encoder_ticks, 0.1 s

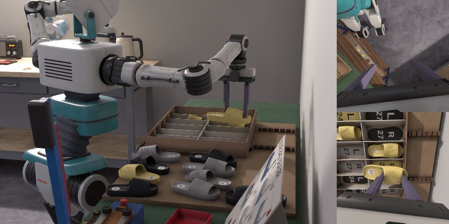R joints 74 88 -56 100 -88 108 -7, 363 -510 139, -1 0 -100, 32 -95 0, 61. L joints -28 131 48 106 128 -91 43, 393 272 250, 0 0 -100, 0 100 0, 128. Torso joints 300. Base. Camera -1181 -1549 626, 72 65 -26, 66 -75 -1
2888,3047,1408,3182,1052,3274,1973,61,1732,3542,2599,3251,3502,1009,2536,128,300,0,0,2048

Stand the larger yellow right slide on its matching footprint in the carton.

2875,3025,1403,3191,1043,3251,1902,55,1732,3542,2599,3251,3502,1009,2536,128,300,0,0,2048
